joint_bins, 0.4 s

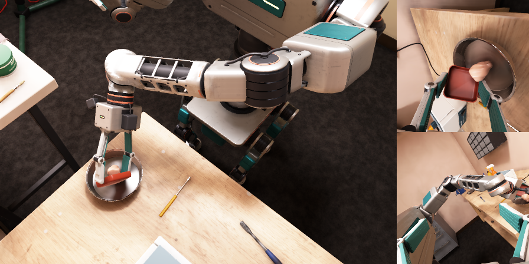R joints 28 30 31 135 -95 108 -25, 375 -240 1183, 21 97 -7, 89 -22 -40, 144. L joints 108 -8 -113 71 -150 106 -46, 715 13 956, 65 39 -65, -75 21 -63, 69. Torso joints 240. Camera 842 351 1744, -40 -28 -87, -63 77 5

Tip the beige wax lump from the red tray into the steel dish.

128 128 128 128 128 128 128 255 127 124 125 127 120 134 121 104 128
